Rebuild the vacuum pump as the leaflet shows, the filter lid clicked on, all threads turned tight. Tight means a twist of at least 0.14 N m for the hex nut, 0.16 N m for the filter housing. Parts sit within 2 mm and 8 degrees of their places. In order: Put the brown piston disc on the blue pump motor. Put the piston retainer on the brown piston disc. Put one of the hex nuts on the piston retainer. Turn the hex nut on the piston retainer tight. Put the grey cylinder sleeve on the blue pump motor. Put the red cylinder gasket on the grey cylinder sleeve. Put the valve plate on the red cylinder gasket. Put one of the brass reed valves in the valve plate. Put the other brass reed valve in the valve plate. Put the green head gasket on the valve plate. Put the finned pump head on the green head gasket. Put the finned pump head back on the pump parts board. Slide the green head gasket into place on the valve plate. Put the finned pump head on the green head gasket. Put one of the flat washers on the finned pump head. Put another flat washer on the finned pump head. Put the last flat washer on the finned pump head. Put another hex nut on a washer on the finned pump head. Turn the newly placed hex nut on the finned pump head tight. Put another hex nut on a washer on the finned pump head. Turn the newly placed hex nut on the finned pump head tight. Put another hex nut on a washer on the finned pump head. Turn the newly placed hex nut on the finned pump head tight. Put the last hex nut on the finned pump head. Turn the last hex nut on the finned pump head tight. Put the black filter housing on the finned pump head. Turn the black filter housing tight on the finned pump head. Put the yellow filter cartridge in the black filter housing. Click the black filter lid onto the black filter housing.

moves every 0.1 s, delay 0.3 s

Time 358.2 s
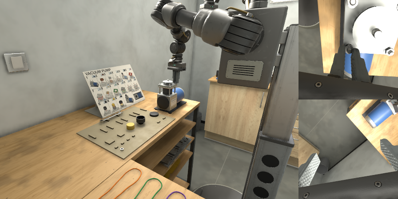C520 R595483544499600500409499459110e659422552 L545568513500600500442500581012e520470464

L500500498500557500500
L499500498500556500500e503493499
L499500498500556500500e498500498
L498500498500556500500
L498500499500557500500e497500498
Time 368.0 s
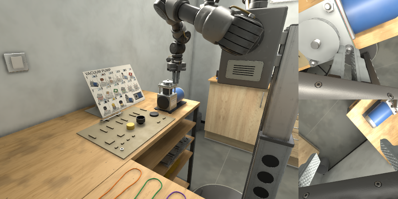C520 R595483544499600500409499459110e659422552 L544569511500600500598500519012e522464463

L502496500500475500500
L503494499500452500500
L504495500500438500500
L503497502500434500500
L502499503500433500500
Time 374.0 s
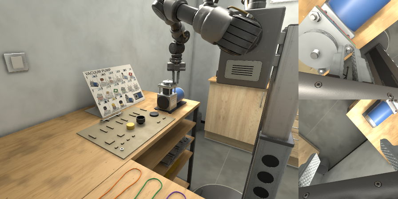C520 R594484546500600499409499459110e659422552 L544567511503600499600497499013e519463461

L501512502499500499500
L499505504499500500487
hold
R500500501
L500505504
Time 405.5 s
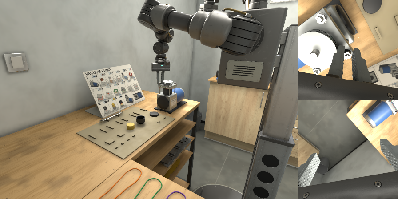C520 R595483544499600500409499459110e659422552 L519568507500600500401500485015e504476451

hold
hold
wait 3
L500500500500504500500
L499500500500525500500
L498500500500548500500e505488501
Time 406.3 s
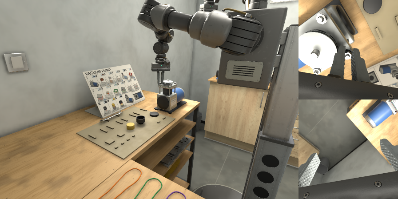C520 R595483544499600500409499459110e659422552 L519568507500600500401500485012e504476451

L498500500500563500500
L498500501500566500500
L498500501500567500500e510484503
L499500502500567500500
L500500502500567500500
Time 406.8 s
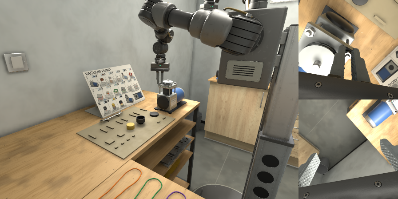C520 R595483544500600500409500459110e659422552 L518568507500600500411500546012e506472452

L500500502500567500500
L501500502500567500500e506495503
L502500501500566500500e502500502
L502500501500566500500e500502501
L503500500500567500500e500502501
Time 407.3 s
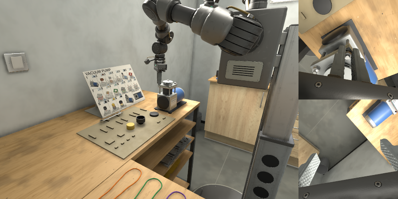C520 R595483544500600500409499459110e659422552 L517568508500600500515500599012e511466454

L503500500500566500500e501500501
L503500499500562500500e500500500
L502500498500542500500
hold
hold
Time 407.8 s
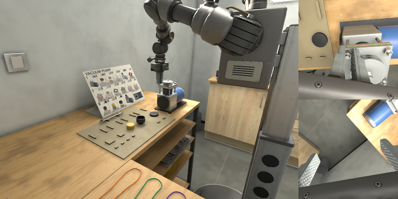C520 R595483544499600500409499459110e659422552 L518568510500600500595500531012e511466455

L500500497499500500510
L500500497499500500503
L500499498500495500500
L501496499500475499500
L499494500500451500500
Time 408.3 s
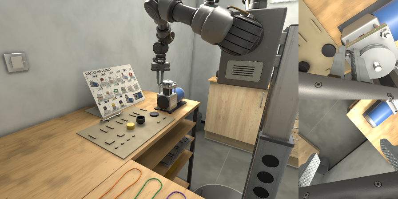C520 R595483544500600500409499459110e659422552 L518568509499600500599501515022e512466455

L496494500500437500500
L496498498500434500500
L497500496500434499500
L498500496500433500500
L500500496500433500500
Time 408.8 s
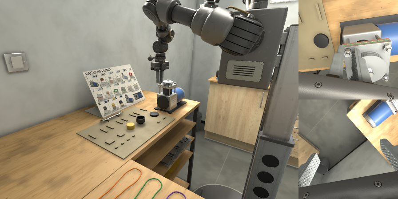C520 R596483544499600500409499459110e659422552 L517567509500600500570500571015e507470453

L501500495500434500500e494508497
L502500496500433500500e496504497
L502499497500433500500e500497499
L503500497500434500500e500498499
L503500497500434500500e500497499
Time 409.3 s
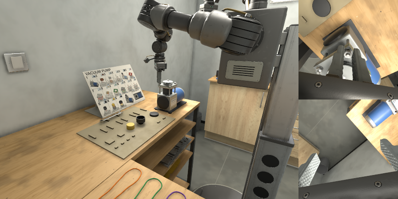C520 R595483544499600500409499459110e659422552 L517567507500600500467500594015e503476451

L504500498500433500500e499501499
L504500499500437499500e500500500
L503503501500458499500e501501501
L501506502
hold
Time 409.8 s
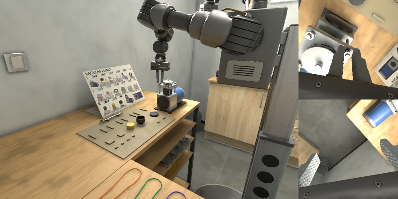C520 R595483544499600500409499459110e659422552 L518567506500600500401500511015e503476451

hold
L500500500
hold
hold
L500500500500500500493
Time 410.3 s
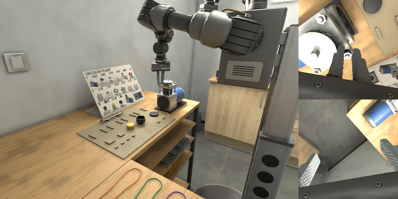C520 R595483544499600500409499459110e659422551 L519568507500600500401500485015e503477451

hold
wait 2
L499500500500513500500
L498500500500537500500
L498500500500557500500
L498500501500564501500e509483503
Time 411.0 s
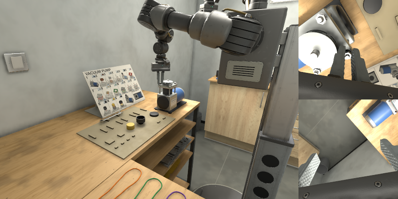C520 R595483544499600500409499459110e659422551 L519568507500600500401500486012e503476451

L498500501500567500500
L499500502500566500500
L499500502500567500500e511485504
L500500502500567500500
L501500502500567500500e509490504
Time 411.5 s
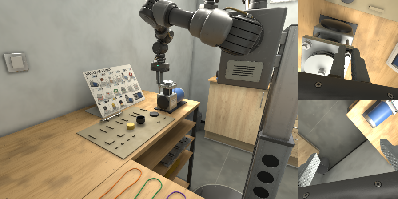C520 R595483544500600500409500459110e659422552 L517568507500600500432500573012e507470453

L502500502500567500500e505496503
L502500501500567500500e502500502
L503500501500567500500e501502502
L503500500500566500500e499503501
L503500499500566500500e500502501
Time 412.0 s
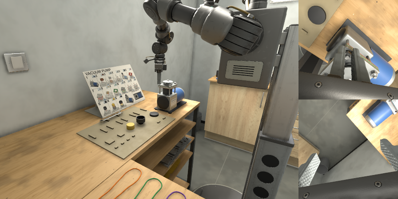C520 R595483544500600500409499459110e659422552 L517568509500600500537500593012e511466455

L503500498500553500500e499502500
L502500498500530500500
hold
hold
L500500497499499500510
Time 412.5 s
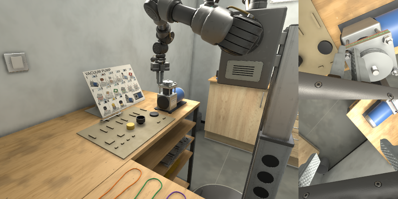C520 R595483544499600500409499459110e659422552 L518568510500600501598500519012e511467455

L500500497499499500503
L499499498499486500500
L500495500500463499500
L497493500500442500500
L496496498500434500500
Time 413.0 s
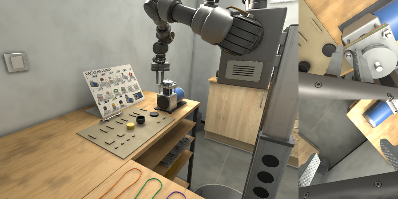C520 R595483544500600500409500459110e659422552 L518569509500600500599500516017e511467455

L497499497500434500500
L497500496500434500500
L499500496500433500500
L500500495500434500500e494509497
L501500496500434500500e497503498
